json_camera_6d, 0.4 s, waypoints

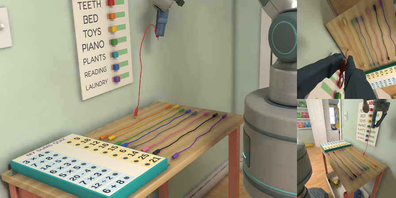R 46 -264 1558, -15 96 25, 16 27 -95, 10. Base. Camera 535, -5 -96 -29
{"arm": {"position": [0.046, -0.264, 1.558], "rotation": [0.976, 0.103, 0.190, 0.157, 0.270, -0.950], "gripper": 0.010}, "base": [0.000, 0.000, 0.000]}

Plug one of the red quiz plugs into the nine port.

{"arm": {"position": [-0.030, -0.185, 1.460], "rotation": [0.942, 0.257, -0.218, -0.285, 0.262, -0.922], "gripper": 0.000}, "base": [0.000, 0.000, 0.000]}
